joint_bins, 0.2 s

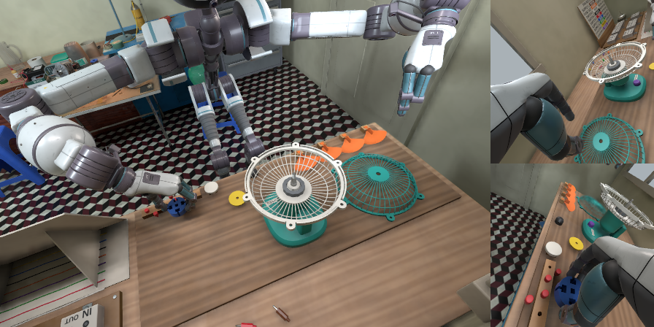R joints 131 73 -95 109 117 -61 -45, 666 -309 863, 0 0 -100, 26 96 0, 51, tips 22 21 153, 34 92 155, 9 92 155. L joints 117 64 -54 99 99 -71 -11, 779 320 1061, 12 -12 -98, -69 70 -17, 19, tips 21 -31 153, 22 -86 155, 9 -54 93. Torso joints 271. Base. Camera 1143 -180 1454, -67 14 -73, 35 93 -13

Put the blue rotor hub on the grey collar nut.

129 125 129 127 128 127 131 78 128 128 128 128 128 128 128 128 128 128 128 128 128 128 128 128 40 128 128 128 128 128 128 128 128 128 128 128 128 128
